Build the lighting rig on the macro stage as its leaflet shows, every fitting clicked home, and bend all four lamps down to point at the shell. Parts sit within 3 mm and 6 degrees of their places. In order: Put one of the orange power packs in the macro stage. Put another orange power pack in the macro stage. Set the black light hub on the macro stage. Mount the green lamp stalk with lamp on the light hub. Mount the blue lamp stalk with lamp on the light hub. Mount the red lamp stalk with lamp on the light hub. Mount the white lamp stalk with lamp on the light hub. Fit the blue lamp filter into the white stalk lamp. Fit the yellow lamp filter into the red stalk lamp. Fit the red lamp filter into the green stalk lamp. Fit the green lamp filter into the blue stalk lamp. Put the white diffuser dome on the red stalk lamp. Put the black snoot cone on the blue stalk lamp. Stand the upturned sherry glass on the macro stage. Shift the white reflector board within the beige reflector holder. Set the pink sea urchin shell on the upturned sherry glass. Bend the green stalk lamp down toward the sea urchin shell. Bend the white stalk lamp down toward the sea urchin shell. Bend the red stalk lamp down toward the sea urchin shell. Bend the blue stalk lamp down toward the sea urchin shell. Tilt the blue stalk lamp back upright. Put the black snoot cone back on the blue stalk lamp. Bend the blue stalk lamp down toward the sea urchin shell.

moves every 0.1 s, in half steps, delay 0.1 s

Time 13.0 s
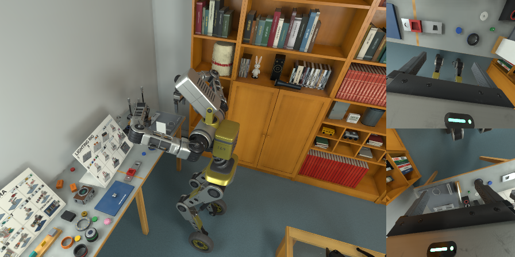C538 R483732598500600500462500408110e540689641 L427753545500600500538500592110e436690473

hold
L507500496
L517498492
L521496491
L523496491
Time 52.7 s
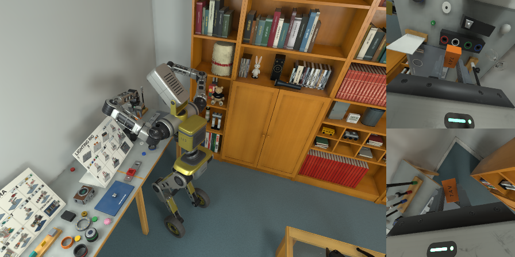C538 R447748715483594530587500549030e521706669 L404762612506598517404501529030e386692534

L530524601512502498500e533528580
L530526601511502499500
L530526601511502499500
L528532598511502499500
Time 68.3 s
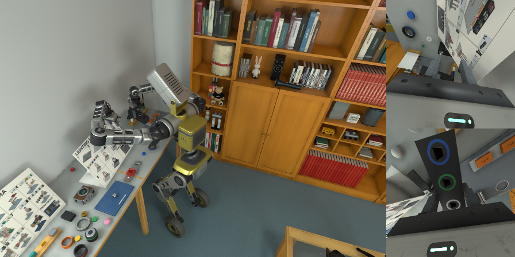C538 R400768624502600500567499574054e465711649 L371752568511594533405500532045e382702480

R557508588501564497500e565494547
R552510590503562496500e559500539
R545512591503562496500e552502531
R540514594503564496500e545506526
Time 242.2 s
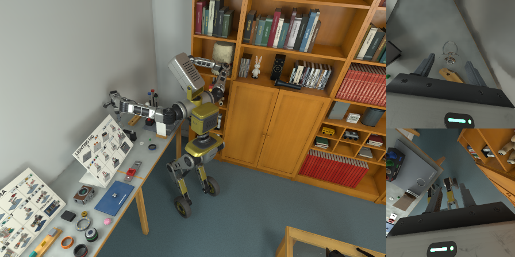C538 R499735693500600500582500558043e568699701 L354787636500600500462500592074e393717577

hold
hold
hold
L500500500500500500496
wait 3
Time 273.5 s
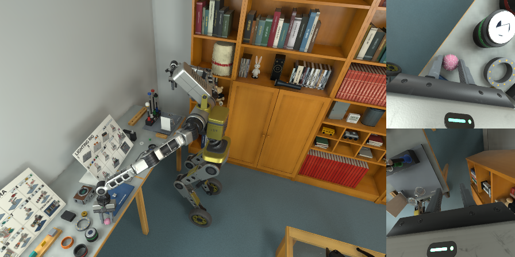C538 R464752707500600499543500590043e534712699 L390807420505594466401501487038e448732470

L500420500506520494500
L500400502510532490500
L502390502510538490500
L502388502510538490500
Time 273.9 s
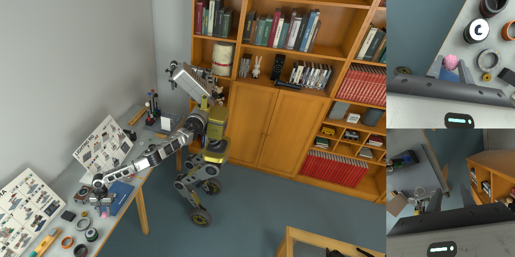C538 R464752707500600499543500590043e534712699 L390789420504595470400506505038e453724465

L500388502512540490500
L498388506512540490500
L499394524510542490500
L500404546510544492500
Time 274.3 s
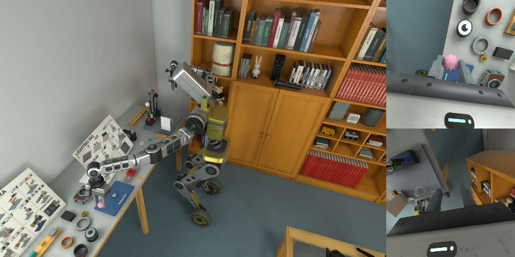C538 R464752707500600499543500590043e534712699 L390765421503597477407511534038e455716464

L501430574510542492500
L500458598510538494500
L500478612508536494500
L500486618508532496500
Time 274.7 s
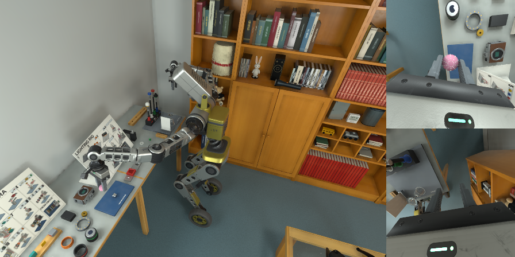C538 R464752707500600499543500590043e534712699 L390752438501599483422511561038e459712461

L500490618508532496500e504492498
L498490618510532496500
L498490618510532496500
L500490618510532496500
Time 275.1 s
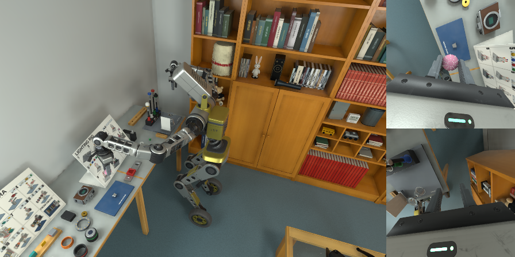C538 R464752707500600499543500590043e534712699 L390749463500599488439510578038e460711460

L500490618508532498500
L500490620508530498500
L500490618508530498500
L504490618508532498500e475476529
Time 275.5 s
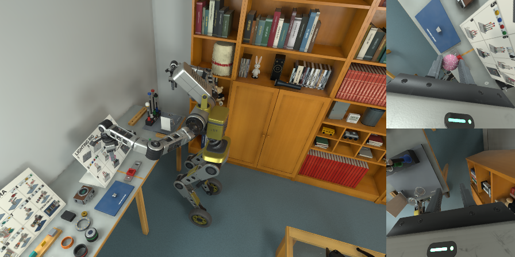C538 R464752707500600500543500590043e534712699 L390747488500600493459506591038e456708464

L510490616508532500500
L514488616508530500500
L520490613508528500500
L526490611508526502500
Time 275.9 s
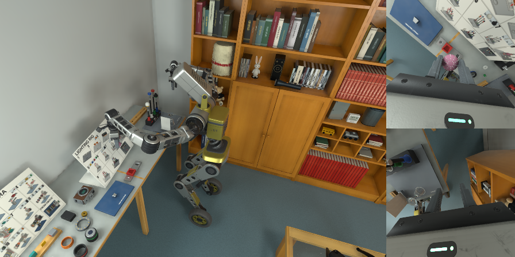C538 R464752707500600500543500590043e534712699 L393745513499600498481502598038e451704470

L532490609508526502500e479480533
L538492609506526502500e479476537
L544492606506524502500e479478539
L550492604506522502500e479482539
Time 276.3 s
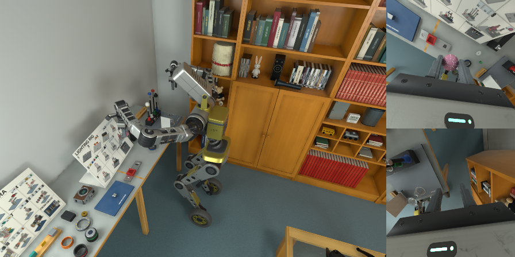C538 R464752707500600500543500590043e534712699 L400743536498600503500497600038e446700478

L552494600504522500500e480480543
L554494600504520500500e480480549
L554494600506520502500e482480553
L556492602506522502500e482480557
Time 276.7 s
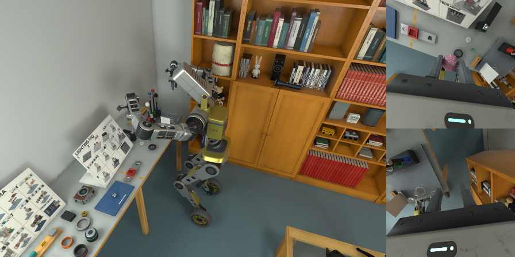C538 R464753707500600500543500590043e534712699 L411741558498600506515494599038e441695487

L556492600506522502500e482478565
L554492600504520502500
L554492600504520504500
L556492602506520504500
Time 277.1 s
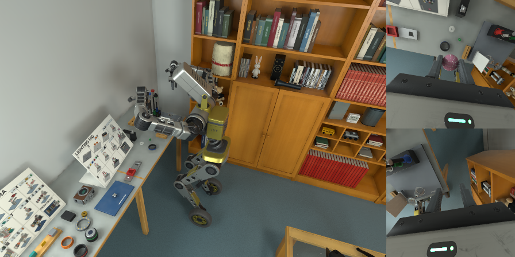C538 R464752707500600500543500590043e534712699 L423740579497600509531492595038e438691501

L554494600506522504500e497482582
L554494600504522502500e501482586
L554492600504520504500e505486590
L556492600506520504500e509492590
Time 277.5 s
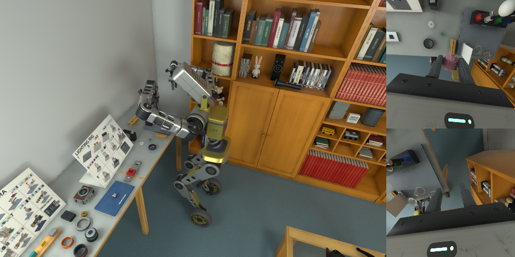C538 R464752707500600500543500590043e534712699 L435738601497599513545490589038e437687519

L554494600506520504500e517494589
L554494600504522504500
L554492600504522504500
L556494600506520504500
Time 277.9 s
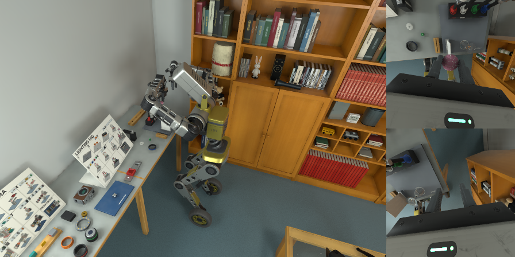C538 R464752707500600500543500590043e534712699 L447737623496599516559489580038e440686539

L554500600506522506500
L552510596506528508500
L541544579508538510500
L528578555509546514500e505536538
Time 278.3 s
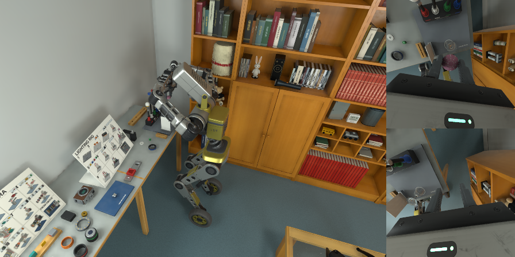C538 R464752707500600500543500590043e534712699 L458738643495598521573489567038e448688559

L511602530511548516500e486540513
L502610510511548516500
L498610502509548516500
L498602500507544516500
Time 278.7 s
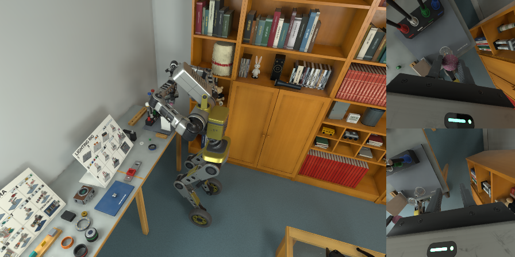C538 R464752707500600499543500590043e534712699 L461760649494595529593495537038e447697564

L500582500504528510500
L500560498502510504500
L500532500
L500512500500500500500
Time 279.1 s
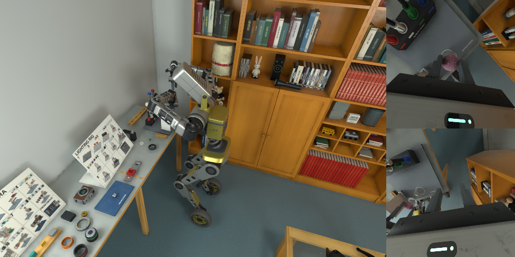C538 R464752707500600499543500590043e534712699 L461776649493594533598500520038e444706564

hold
hold
L498506498
L498514498
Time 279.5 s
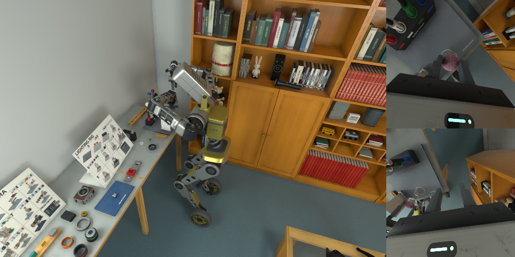C538 R464752707500600499543501590043e534712699 L461776649493594533598500520038e444706564

L498516498
L500512500
hold
L500502500
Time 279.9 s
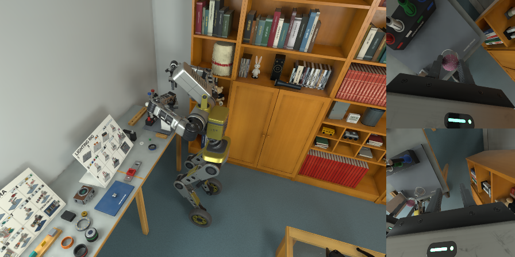C538 R464752707500600499543500590043e534712699 L460779649493594533598500520038e443708564

L500502500
hold
L500502500500500500515
hold
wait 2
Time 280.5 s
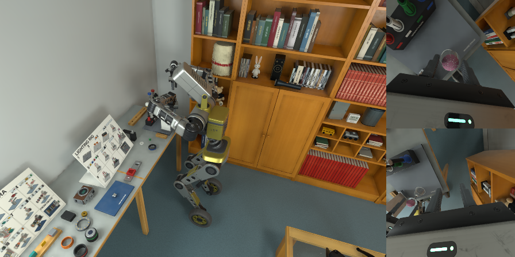C538 R464752707500600499543500590043e534712699 L460779649493594533598500520053e443708564

L500496500
L500478500
L498458496500498500500
L489442480498488496500
L479436463498474490500
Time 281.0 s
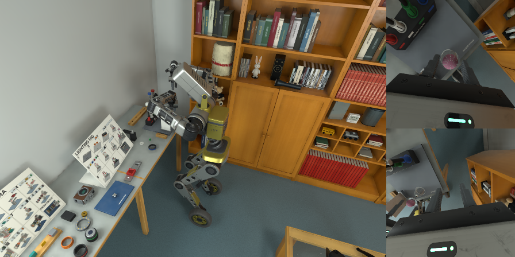C538 R464752707500600499543501590043e534712699 L460775649493594533598500521053e443706563

L468432447495462486500e484456449
L462434435493454482500e484454441
L459434427493450482500
L457434426493448484500
